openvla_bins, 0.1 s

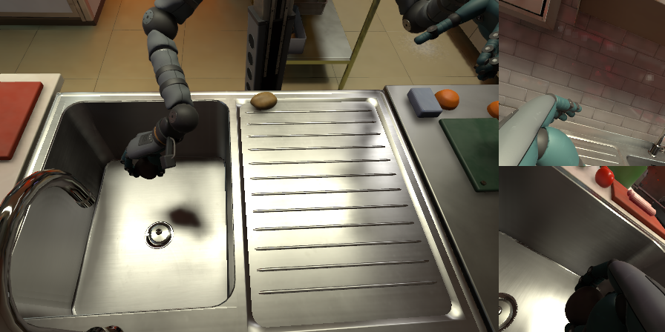R -268 15 767, -12 59 80, -99 -8 -9, 46, tips 15 15 124, 24 73 125, 6 79 125, -10 42 56, -22 42 51. L 333 -193 482, -78 63 9, -40 -60 69, 96, tips 15 12 123, 21 -106 124, 4 -106 125, -13 -107 122, -28 -104 102. Camera 1410, 5 -53 -85

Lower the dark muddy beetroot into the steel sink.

126 132 145 128 136 140 84 128 128 128 128 128 128 128 128 128 128 128 128 128 128 128 128 128 128 128 128 128 255 128 128 128 128 128 128 128 128 128 128 128 128 128 128 128
